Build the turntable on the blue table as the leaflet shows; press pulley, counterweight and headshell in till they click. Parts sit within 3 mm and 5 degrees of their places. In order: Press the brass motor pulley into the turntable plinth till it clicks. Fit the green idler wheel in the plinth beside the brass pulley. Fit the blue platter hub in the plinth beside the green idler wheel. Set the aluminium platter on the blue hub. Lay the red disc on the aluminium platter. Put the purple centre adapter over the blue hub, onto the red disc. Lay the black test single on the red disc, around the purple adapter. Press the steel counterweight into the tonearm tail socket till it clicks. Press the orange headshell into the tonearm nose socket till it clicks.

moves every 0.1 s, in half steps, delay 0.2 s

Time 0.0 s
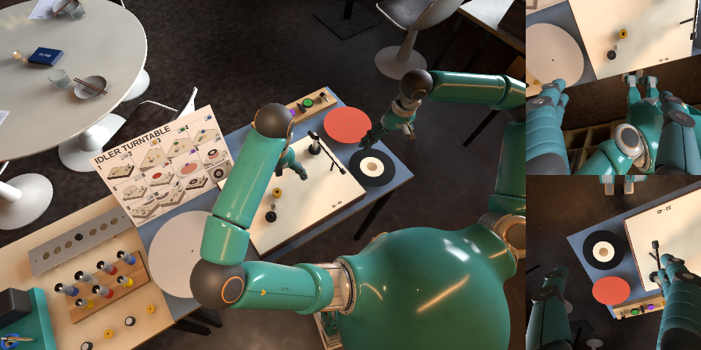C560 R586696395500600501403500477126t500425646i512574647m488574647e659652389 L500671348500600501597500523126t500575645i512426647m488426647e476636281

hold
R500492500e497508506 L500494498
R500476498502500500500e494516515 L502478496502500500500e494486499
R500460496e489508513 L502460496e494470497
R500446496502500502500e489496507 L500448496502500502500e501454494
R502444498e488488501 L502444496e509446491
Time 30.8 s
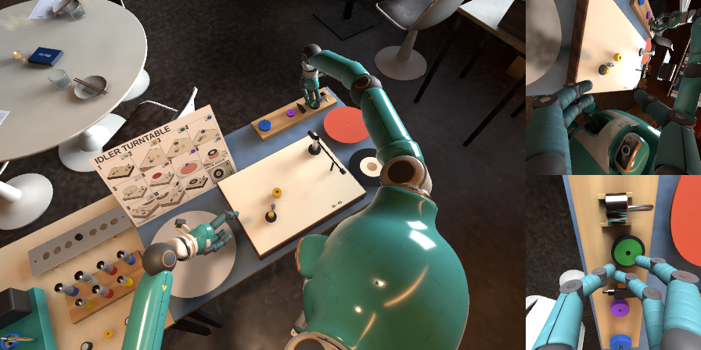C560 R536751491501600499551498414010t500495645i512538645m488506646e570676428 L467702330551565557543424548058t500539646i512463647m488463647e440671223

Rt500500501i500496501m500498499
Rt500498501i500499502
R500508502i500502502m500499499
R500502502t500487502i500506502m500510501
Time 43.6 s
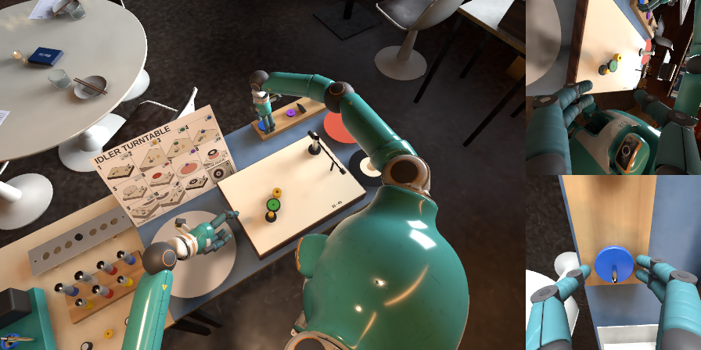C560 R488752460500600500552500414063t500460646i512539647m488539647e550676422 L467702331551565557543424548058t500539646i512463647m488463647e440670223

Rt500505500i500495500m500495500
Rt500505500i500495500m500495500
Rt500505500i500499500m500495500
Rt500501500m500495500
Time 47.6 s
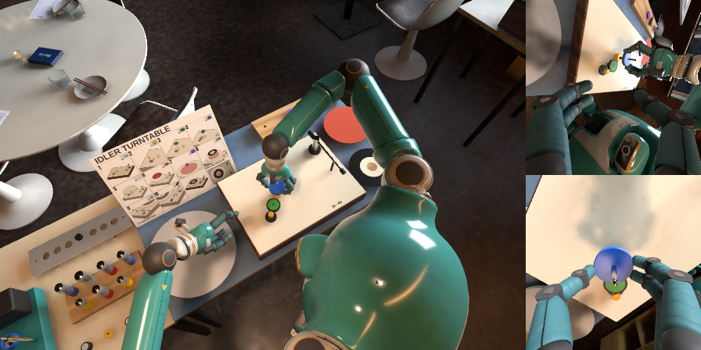C560 R501730374500600500597500476048t500467645i512533646m488530646e555657424 L467702331551565557543424548058t500539646i512463647m488463647e440671223

R500522500
R500518500
R500512500
R500504500
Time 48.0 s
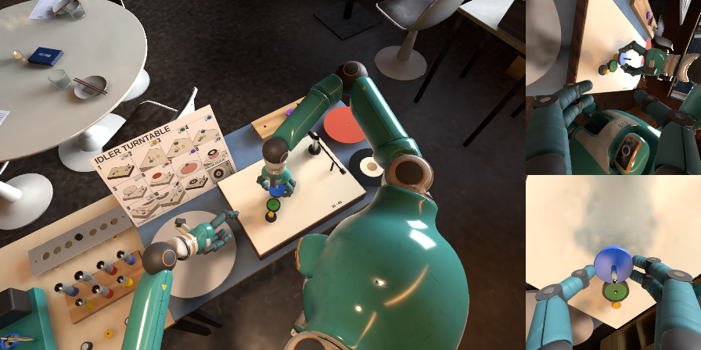C560 R501735374500600500597500476048t500467645i512533646m488530646e555659424 L467702331551565557543424548058t500539646i512463647m488463647e441670223

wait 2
Rt500509499i500493499m500493499
Rt500501500i500500501m500500501
Rt500499500i500501500m500502500
Rt500497500i500503500m500503500
Rt500497500i500503500m500503500
Ri500503500
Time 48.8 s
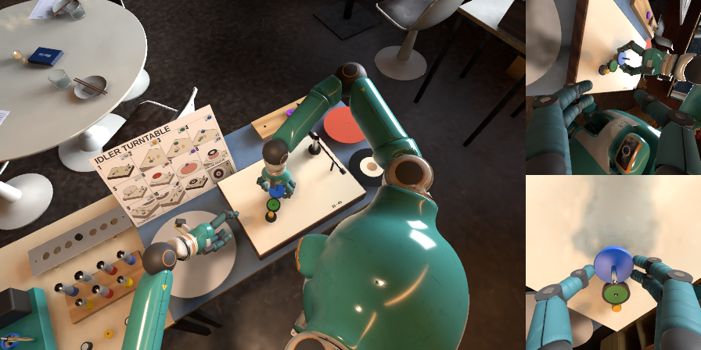C560 R501736374500600500597500476051t500465645i512535647m488532647e554660424 L467702331551565557543424548058t500539646i512463647m488463647e441670223

Ri500501500m500504500
Rt500499500
R500488500 L491504491500498500500
R500466500t500499500 L473514479496492502500
R492450499498492502500 L453524463492486503500
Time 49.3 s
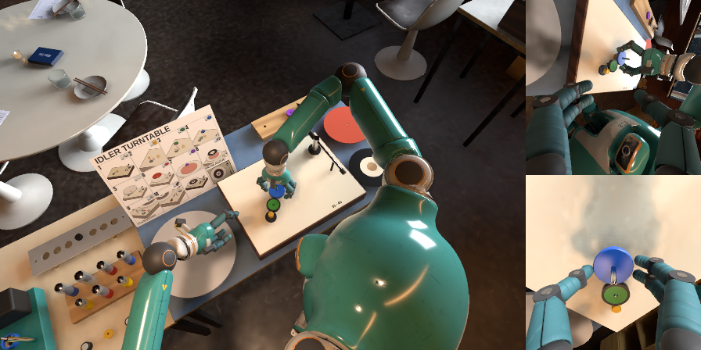C560 R501736374500600499597500476057t500463645i512537647m488536647e554660424 L467702330551565557543424548058t500539646i512463647m488463647e441670223

R479444496497480506500 L436532449491482505500e521484451
R465456494493470511500 L425538440491480505500e524480447
R457476491490460515500 L422538438489478505500
R455494491490456517500 L420540437487478506500
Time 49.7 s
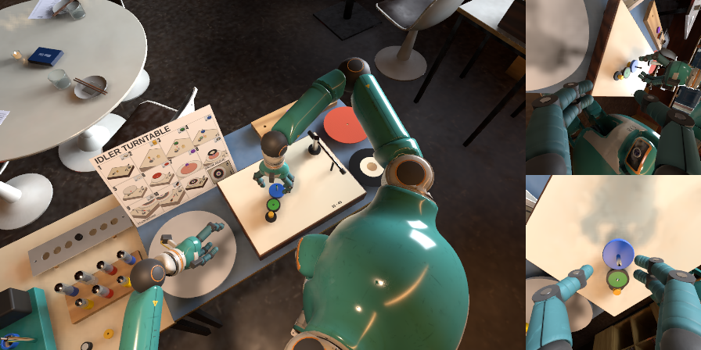C560 R498725374496600498599503486058t500462645i512537647m488537647e556656423 L455708321542569559539428557058t500539646i512463647m488463647e443669215

R453496491490456517500 L420538437489478507500
R451500492488456517500 L422540438489478507500
R447504492488456519500i500487500e494516501 L420542439489478507500
R441506495488456521500i500476501 L423550444489478505500
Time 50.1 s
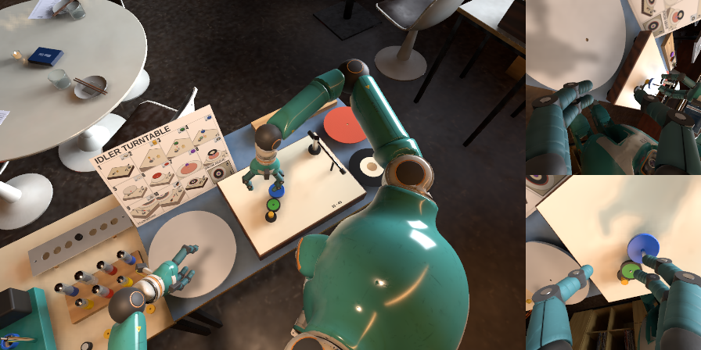C560 R489722371488598487597514517065t500462645i512552646m488537647e555657423 L437717307529576559532435569058t500539646i512463647m488463647e449666206

R447504492488456519500i500487500 L434560453491482505500
R453498491488456519500i500498500 L456570467493488505500
R455496491488456519500 L480580482496492502500
R453498491488456519500 L493578495
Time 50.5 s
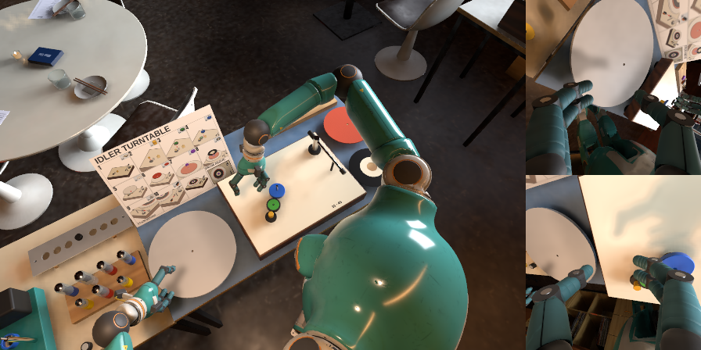C560 R476723370481595474583530546057t500462645i512535647m488537647e552661423 L421729295517581556524441578058t500539646i512463647m488463647e451666202

R450500490488456519500 L498564500
R450502490490456517500 L500542502
R450506490490458517500 L500518500
R444514488490460517500
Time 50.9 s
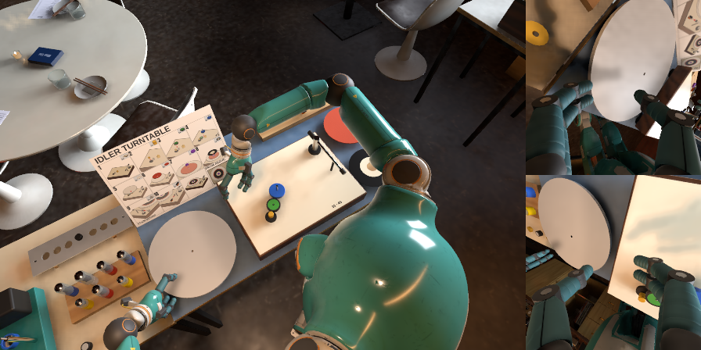C560 R466722367479589459559545567058t500462645i512536647m488537647e547668422 L420744294516582556522442579058t500539646i512463647m488463647e450673203

R438528487490460517500
R438542487493466513500
R442556487497478508500 L500500500
R448564488499490506500
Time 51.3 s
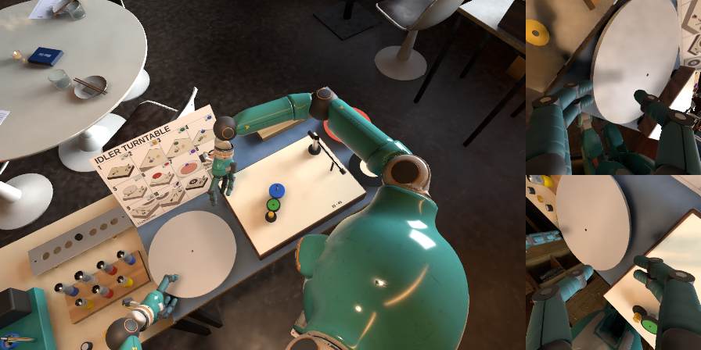C560 R453726364483583447530556577058t500462645i512536647m488537647e537677416 L419746294515582555522443579058t500539646i512463647m488463647e450674203

R456568489
R463564492500500502500
R471550493
R481530496
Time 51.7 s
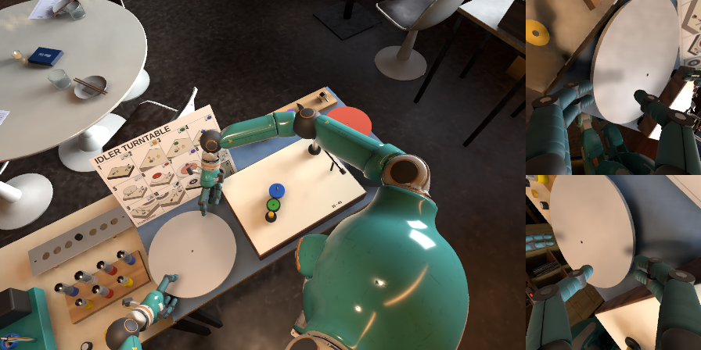C560 R442740362485582445523557579058t500462645i512536647m488537647e526686405 L419745294515582555522443579058t500539646i512463647m488463647e450674203

R492512499
hold
hold
R500516498 L500520500
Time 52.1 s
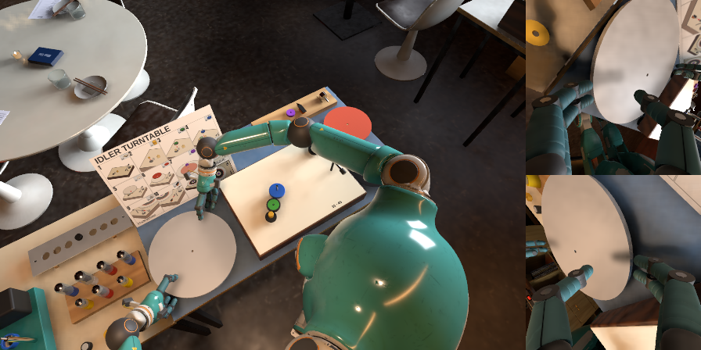C560 R439746361484582445522558579058t500462645i512536647m488537647e522689400 L419745294515582555522443579058t500539646i512463647m488463647e450674203

R498532496 L498538500
R497536488 L499540506e493516513
R494524481 L500532514
R493512475 L505518524
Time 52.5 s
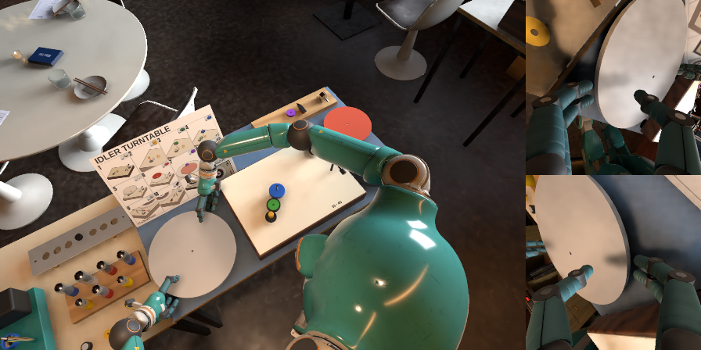C560 R438750361484582445523557579058t500462645i512536647m488537647e521691399 L419751294515582555522443579058t500539646i512463647m488463647e450676204

R493508477 L509508525
R496500484 L504500516
hold
hold
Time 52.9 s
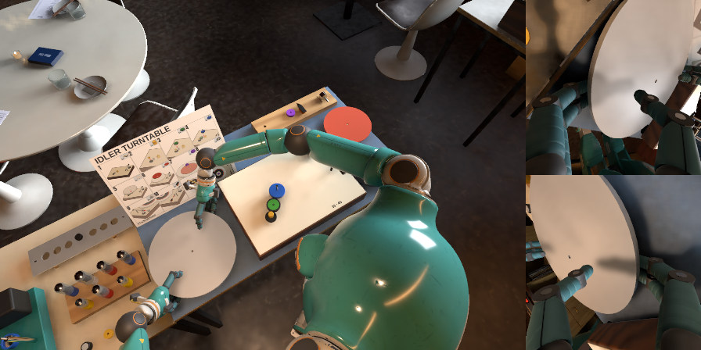C560 R437753356484582445523557579058t500462645i512537647m488537647e520693395 L420754299515582555522442579059t500539646i512463647m488463647e448679207

hold
Rt500505500i500495500 Lt500495500i500505500m500505500
Ri500499500
Rt500505500 Lt500495500i500501500m500500499
Rt500505500i500501500 L500498502t500495500i500499500m500499500
Rt500505500 Lt500495500
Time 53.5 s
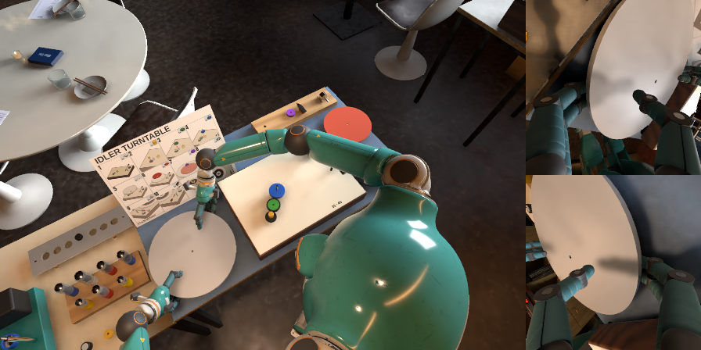C560 R437753355484582445523557579055t500465645i512536647m488537647e520693395 L420754299515582555522443579054t500536646i512465647m488464647e448679207

Rt500505500 Lt500494500
Rt500505500 Lt500494500
Rt500505500 Lt500494500
Rt500505500 Lt500494500
Rt500505500 Lt500494500
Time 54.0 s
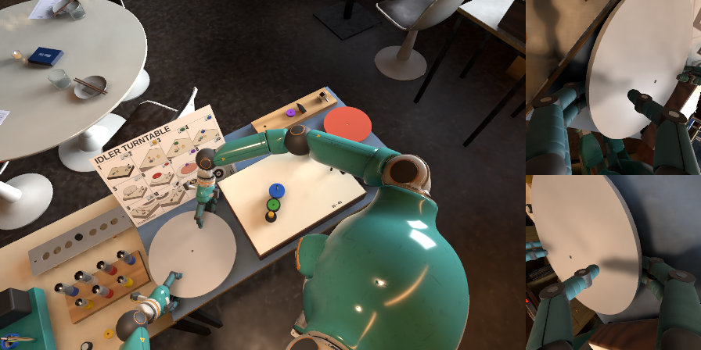C560 R437753355484582445523558579049t500472645i512537647m488538647e520693395 L420754299515582555522442579048t500528646i512463647m488463647e448679208

Rt500505500 Lt500494500
Rt500505500 Lt500494500
Rt500505500 Lt500494500
Rt500505500 Lt500494500
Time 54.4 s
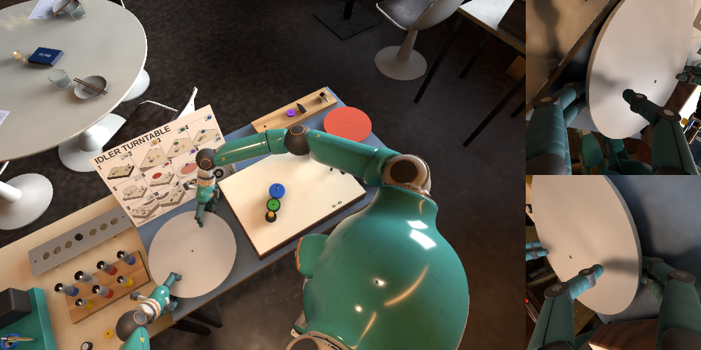C560 R437753355484582445523558579043t500478645i512537647m488538647e520693395 L420754299515582555522442579041t500521646i512463647m488463647e448679208

Rt500505500 Lt500494500
Rt500505500 Lt500494500
Rt500505500 Lt500494500
Rt500505500 Lt500494500
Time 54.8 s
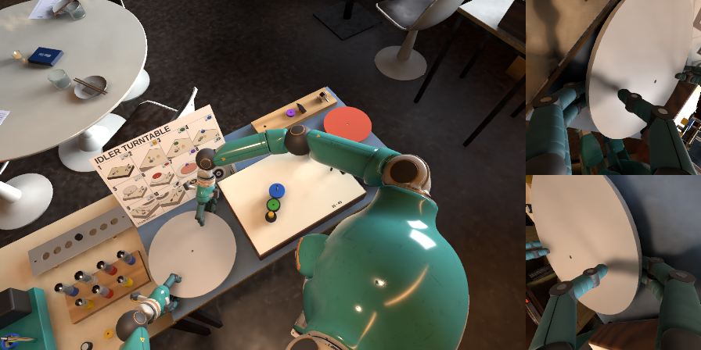C560 R437753355484582445523558579037t500484645i512537647m488538647e520693395 L420754299515582555522442579034t500514646i512463647m488463647e448679208

Rt500505500 Lt500494497i500506499m500506499
Rt500505497i500494499m500494499 Lt500484491i500516497m500516497
Rt500516491i500484497m500484497 Lt500474483i500526494m500526494
Rt500525484i500475494m500475494 Lt500474483i500527493m500526493
Rt500525484i500473493m500473493 Lt500475485i500527493m500527493
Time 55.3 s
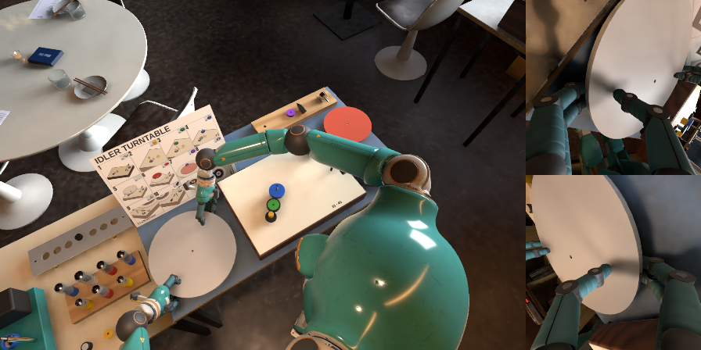C560 R437753355484582445522558579031t500490645i512537647m488538647e520693395 L420754299515581556522442578025t500507644i512465647m488465647e448679207

Rt500523487m500473493 Lt500478487
Rt500519489i500474493
Rt500519490 Lt500479488
hold
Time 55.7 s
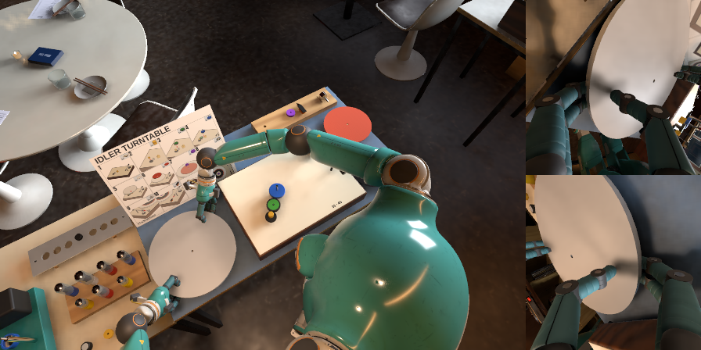C560 R437753356483581443522559577022t500495641i512534646m488534646e520693396 L420754299516580558522440577021t500504642i512466647m488466646e448680207

R500488498 L502488502
R500466496 L502466502
R498436498 L500434502
R498408498t500518491 L500408502t500482490i500528492m500527492
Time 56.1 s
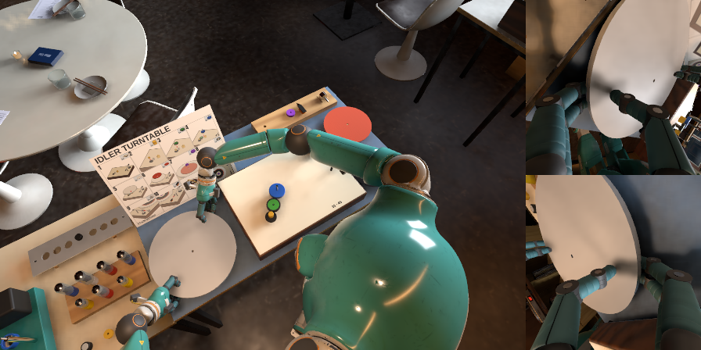C560 R437752356484580443522560577021t500496641i512533646m488534646e520694396 L421754299516580557522440577020t500503642i512466647m488466647e448680207

R509398505 L509398507
R524402513508502497500 L522402516492502503500
R545414527 L542414531492504503500
R567432541508504497500e558454564 L561432543492506503500
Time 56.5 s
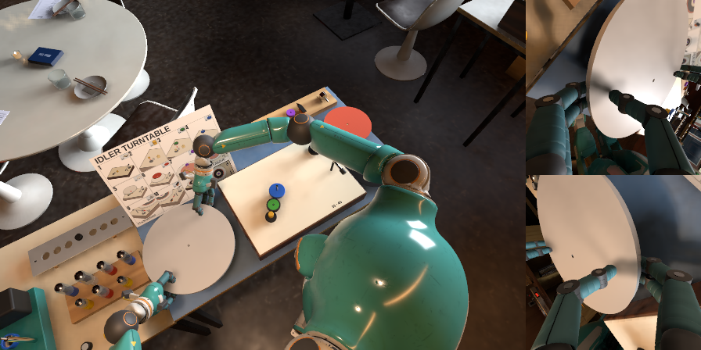C560 R438735357483580442522560577021t500496642i512534646m488534646e521686400 L422736300516580558521440577019t500502641i512466647m488466647e449672204

R582446551506506497500e574458570 L575444554492506503500
R589454554508506497500e584462565 L579452557492506503500t500483491i500528491
R591460556508506497500t500516491i500474492m500474492e589466556 L581462559492508503500
R593470556508506497500e592470548 L581472559492508503500
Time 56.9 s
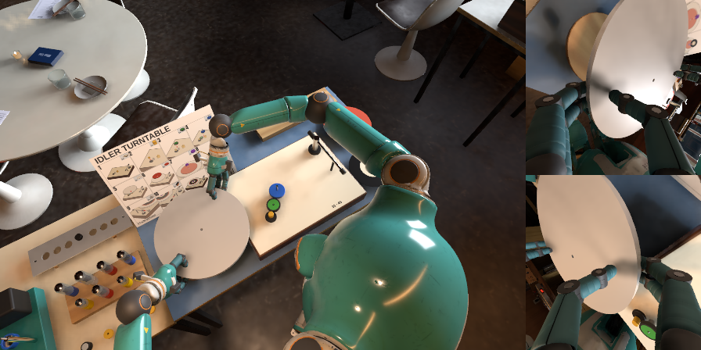C560 R453722366482580442525560576021t500496642i512534647m488534646e535678414 L435723310518580558524440576019t500502641i512466647m488466647e449666205

R595480556508508497500e595470541 L581482559492508503500
R595486558508508497500e598470533 L581488561492508503500t500484492e468502572
R595490558508506497500e599470525 L581494561492508503500e469504580
R595490558508506497500e599468517 L581494561492508503500e472504588
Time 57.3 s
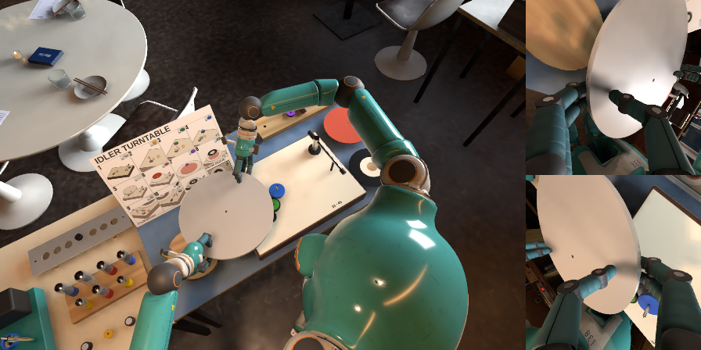C560 R474718378479580444528560575021t500496641i512534647m488534646e557674425 L453719323521580557528440575019t500502641i512466647m488466647e444667214

R595492556508508497500e600466509 L583498559492508503500e473506596
R593492556508508497500t500515492e597462501 L579496559492508503500e479504601
R591494552507506495500e590460494 L577498556492508503500e486504602
R586496549508506497500e583456486 L572500552493508505500t500485493m500528491e492502602
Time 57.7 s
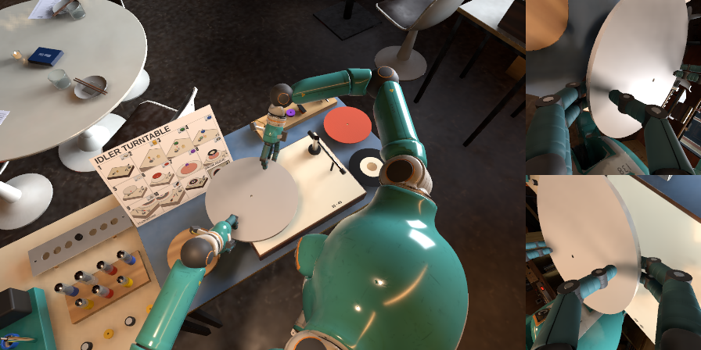C560 R495718390476580445532560573021t500496641i512534647m488534646e581669429 L471719337524580556532439573019t500502642i512466647m488466647e439669230

R575500540508506497500e569462484 L563506543e494502591
R558498530508506497500e549468486 L548504533492506503500e498498575
R536496518t500514493e527478491 L530502519e502494554
Re507488495 Le502490534
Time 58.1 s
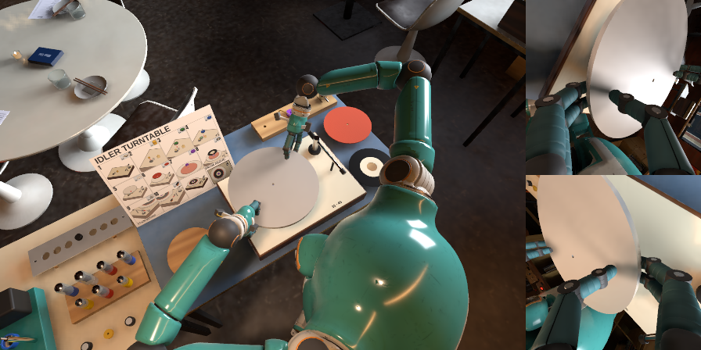C560 R512720400473580446535560572021t500496641i512534647m488534646e600661426 L486720348526579555535439571019t500502642i512466647m488466647e437672248

hold
L500496496491500505500
R500490500 Lt500486493i500528490
hold
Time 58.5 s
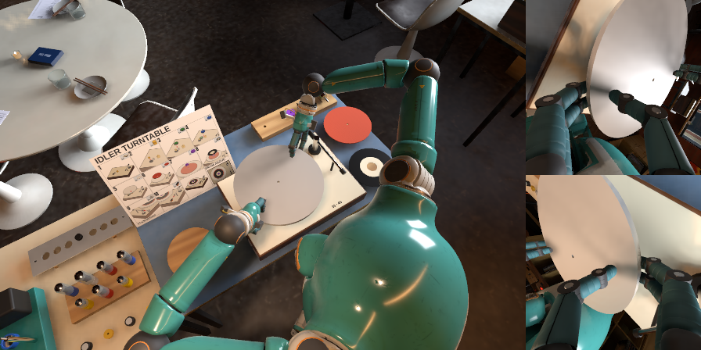C560 R515720402473580446536560571021t500496642i512534647m488534646e604659425 L488721349527579555535439571019t500502642i512466647m488466647e437673252

R498496500 L496502498
R492502499t500513494i500474491 L492512497493502505500
R490508499509500495500 L490518497t500487494
R494512499 L494518499493500505500
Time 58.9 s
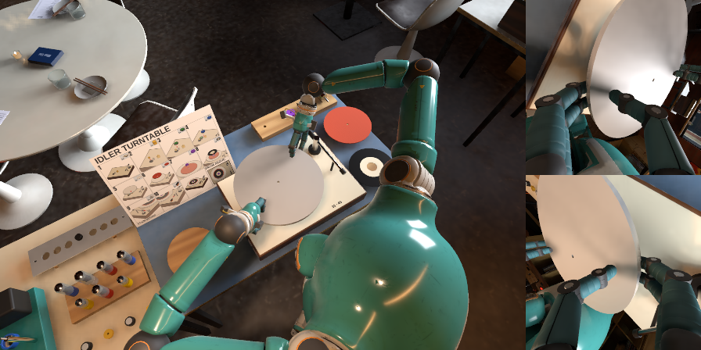C560 R515721402473580446536560571021t500496642i512533647m488534646e604659425 L488721350527579555536439571019t500503642i512466647m488466647e437673252

R498518500 L498522498
R502524500 L502528498
R500528498 L500532498
R500528498 L500532498
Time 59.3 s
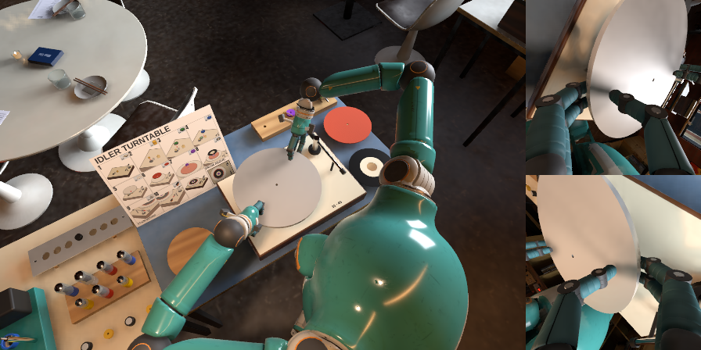C560 R514726402473580447536560572021t500496642i512533646m488534646e602662426 L487727350527579556536438570019t500503642i512466647m488466647e437677251

R500520498 L500524498t500488495
R500504498t500512495i500474491
L500500498
hold
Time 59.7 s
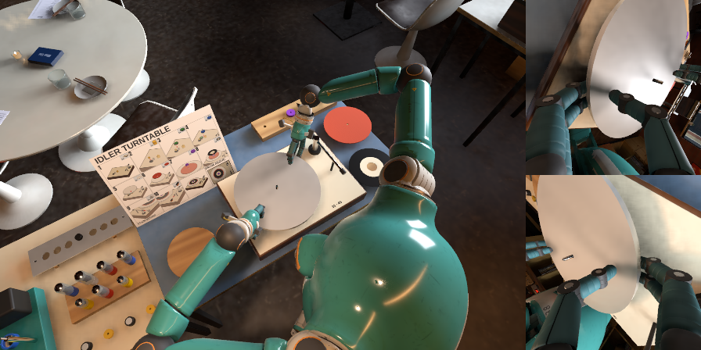C560 R514732402473580447536560572021t500496642i512533646m488534646e602665426 L487733349527579556536438570019t500503642i512466647m488466647e437682251

R500496498
R500502496t500506498i500486497m500486497 L500506500t500494497i500515496m500514496
Rt500501500i500499500m500500501 Lt500499500i500500501m500500501
Rt500498500i500501500m500501500 Lt500502500i500499500m500499500
Rt500497501i500502500m500502500 L500506500t500503501i500497500m500497500
R500502498506500497500t500495501i500502500m500502500 Lt500505501i500497499m500497499
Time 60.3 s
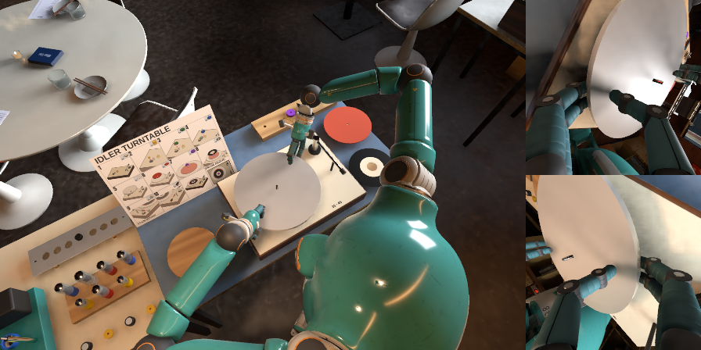C560 R514732402473580447536560572022t500496642i512534647m488535647e602665426 L487733349527579555536439570020t500503642i512466647m488466647e437681251

Rt500486502i500505499m500505499 Lt500515502i500494499m500494499
Rt500474503i500505499m500505499 Lt500528503i500494499m500494499
Rt500475503i500503500m500503500 Lt500531502i500498500m500498500
Rt500485502i500499500m500499500 Lt500517502i500502500m500502500
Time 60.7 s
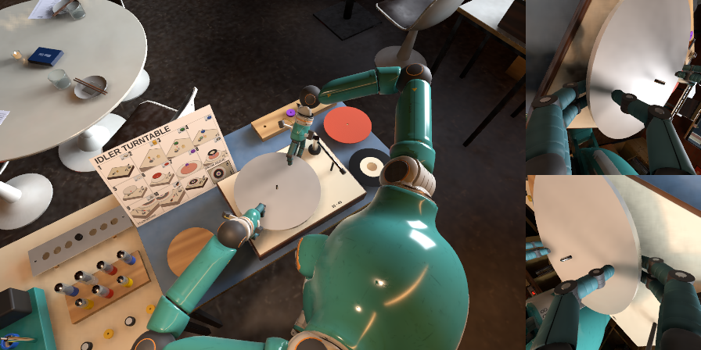C560 R514732401474582449537558573031t500491642i512538647m488538647e601665426 L487734350526581553537441572030t500508642i512461647m488461647e437681253

Rt500496501i500495500m500495500 Lt500504501i500506500m500505500
Ri500493500m500493500 Li500507500m500507500
Rt500501500i500493500m500492500 Lt500497500i500507500m500507500
Ri500493500m500493500 Li500507500m500508500
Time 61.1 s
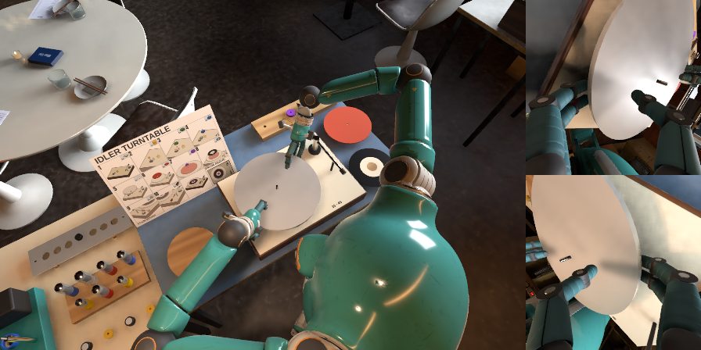C560 R514732401474582449537557573055t500468645i512539646m488540647e601664426 L487734349525581552537442572056t500534645i512460647m488460647e437681253

Ri500494500m500494500
Ri500494500m500494500 Li500504500
Ri500494500m500494500 Lm500503500
R503498508 L497498492i500503500m500503500
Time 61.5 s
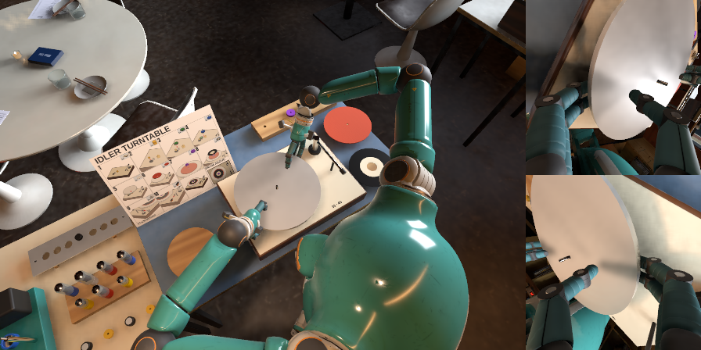C560 R514732402474582449537557573048t500469645i512534647m488534647e601664426 L487734349525582552537442573046t500531645i512468647m488468647e437681253

R508496521i500494499m500494499 L490498479i500504500
R511484529 L485486472m500503499
R511464525 L485466476e499466470
R508454515 L490456485i500501499m500501500
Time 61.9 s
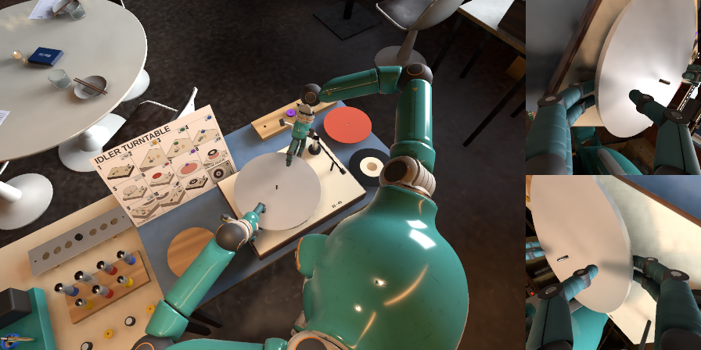C560 R515732405474582449537557573044t500469645i512530647m488530647e602664426 L485734346525581552537442572044t500531645i512470647m488470647e437680251

R503458506i500501500m500500501 L497458494i500499499m500499500
R500472502m500502500 L500472498i500498500
R500484502i500502500 Lm500499500
R500496500i500502501 L500496500
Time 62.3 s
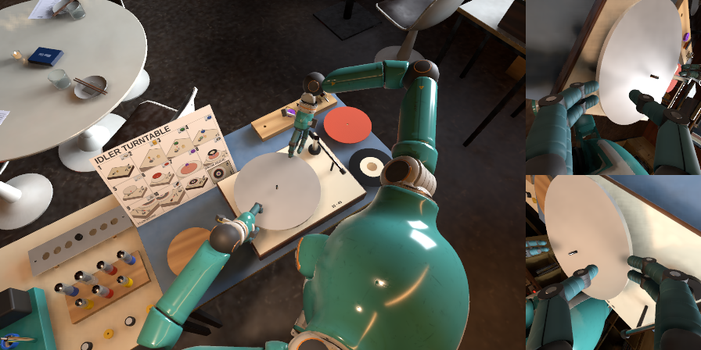C560 R517723407474582450537557574042t500469645i512528646m488528647e604660425 L484725344525581552537442572043t500531645i512471646m488471646e437674246

Rm500501500
hold
R500488500t500508500i500492500m500492500 L500490500
R500466500t500503500i500497500m500498500 L500470500
R511450509500506500500t500513497i500489497m500490498 L496448498502502498500
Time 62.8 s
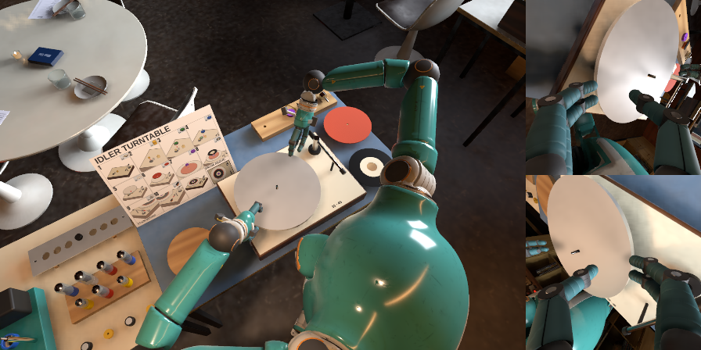C560 R517722408474582449537557574044t500469645i512530647m488530646e604660425 L484724344525581552537442572044t500531645i512470647m488470646e437673246

R533446528498516502500t500505500i500494500m500496500 L486436498506508495500
R556458546496528502500 L475434497509514493500
R571482558496536502500t500501501i500498501m500497501 L465436496515518490500
R578498566496538504500t500504499i500497499m500497499 L459440497517522488500
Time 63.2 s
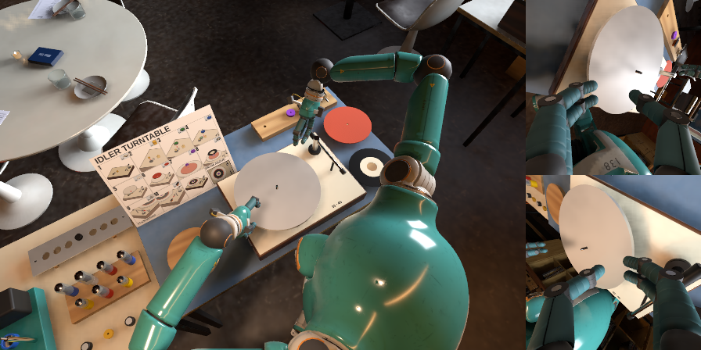C560 R521712412469582451543558570025t500479644i512521646m488522646e609654422 L482712343529579553539439569044t500531645i512470647m488470646e437668244

R580500567496540504500t500516494i500488496m500488496e552448448 L457442497519522488500
R580500567496540504500t500502500i500497500m500498500e545456451 L462448498517520488500
R582504563496538504500t500507498i500493499m500493499 L471460497513516490500
R585510561496538502500t500491503i500506502m500504502 L482472498509512495500
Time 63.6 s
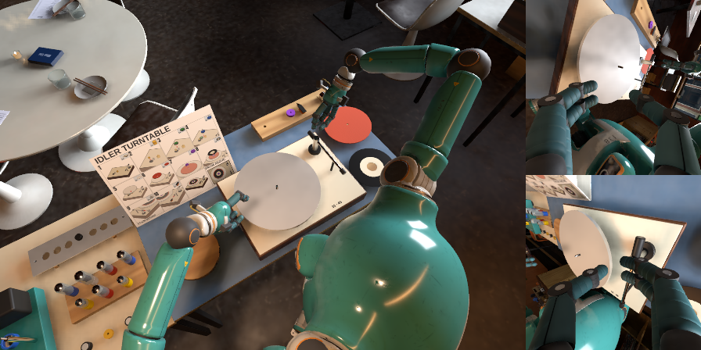C560 R538711426453579460559561552011t500487642i512515645m488516644e622640411 L473699343544569557542428555044t500531645i512470647m488470646e437669237

R587516554496536502500 L492490499
R586522550498532502500
R590530544498530504500t500497501
R589534538498528504500m500501501
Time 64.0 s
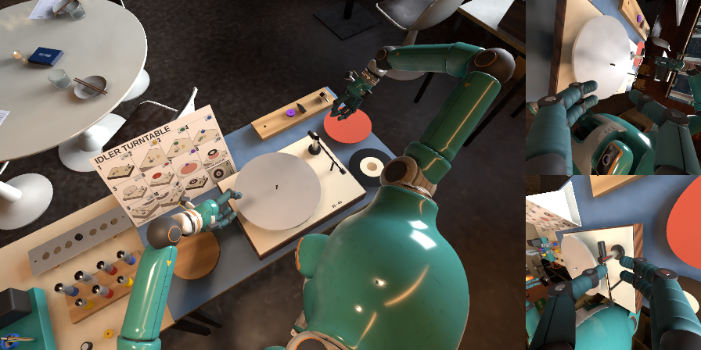C560 R557713439441576473569565532019t500482645i512517646m488517646e629634402 L470694342551564557543423548044t500531645i512470647m488470646e438671236

R588536534500526502500
R588538534500524502500
R588540534500524502500
R588540532500526502500
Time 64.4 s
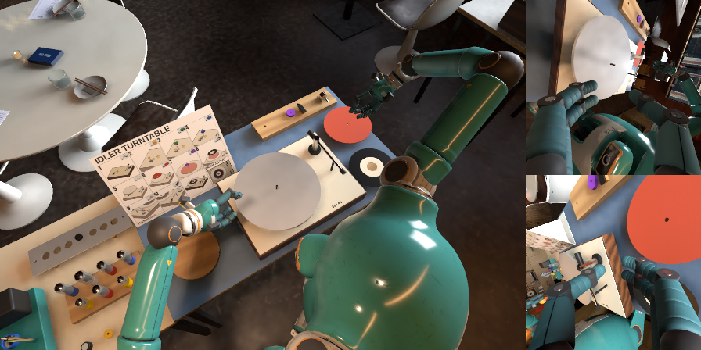C560 R577721448435574486573567516022t500480645i512519646m488519647e632633399 L470694342551564557543423548044t500531645i512470647m488470646e438671236

R588540532500526502500
R584544531500524502500
R574554528500520502500
R553566520500514502500
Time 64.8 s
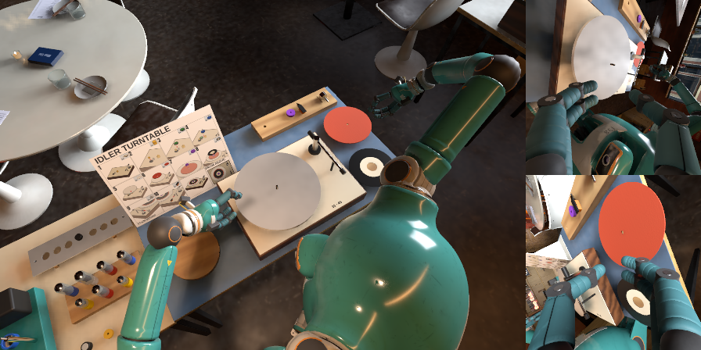C560 R596730455431573498573569502022t500480645i512519646m488519647e633637400 L470694342551564557543423548044t500531645i512470647m488470646e438671236

R527576511500508500500
R511572505
R502558502
R500538500
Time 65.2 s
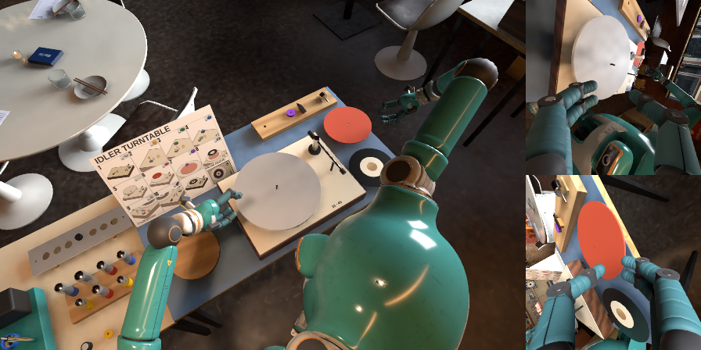C560 R606745459430572504572570495022t500480645i512519646m488519647e629646409 L470694342551564557543424548044t500531645i512470647m488470646e438671236

R502516498
hold
hold
R498500500
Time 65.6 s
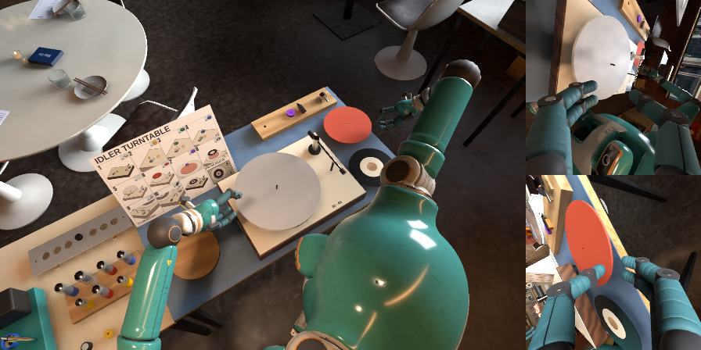C560 R606752459431572505572570495022t500480645i512519646m488519647e624652414 L470694342551564557543424548044t500531645i512470647m488470646e438671236

hold
hold
hold
R498500500
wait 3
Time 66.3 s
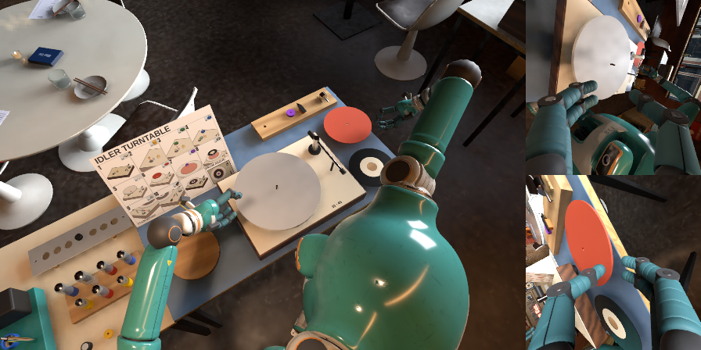C560 R606752459431572504572569495022t500480645i512519646m488519647e624652414 L470694342551564557543424548044t500531645i512470647m488470646e438671236

R489512505
R475522509
R467522508
R466512506
